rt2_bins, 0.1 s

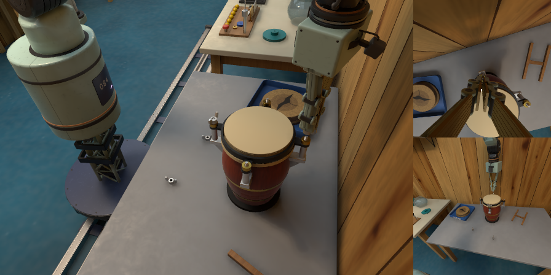R 815 -352 996, -1 1 -100, -56 -83 0, 3. Base. Camera 678 -870 1470, -13 68 -72, 99 13 -7

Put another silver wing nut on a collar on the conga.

0 128 128 124 128 128 128 255 128 128 128
